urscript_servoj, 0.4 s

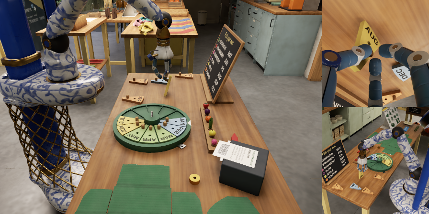R joints 5 35 30 99 -21 52 -95, 518 140 98, 1 0 -100, -62 79 0, 12, tips 0 -14 146, 12 7 147, -12 7 147. Torso joints 504. Base. Camera 824 -860 527, -26 83 -50, 95 30 0
servoj([0.0887, 0.6084, 0.5194, 1.7249, -0.3704, 0.9014, -1.6525])
rq_move(233)
set_thumb([0.000, -0.014, 0.146])
set_index([0.012, 0.007, 0.147])
set_middle([-0.012, 0.007, 0.147])
set_torso([0.504])
set_base([0.000, 0.000, 0.0000])

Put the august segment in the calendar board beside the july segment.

servoj([0.0738, 0.6586, 0.5094, 1.6451, -0.3823, 0.9295, -1.6617])
rq_move(220)
set_thumb([0.000, -0.019, 0.146])
set_index([0.016, 0.009, 0.147])
set_middle([-0.016, 0.009, 0.147])
set_base([0.000, 0.000, 0.0001])
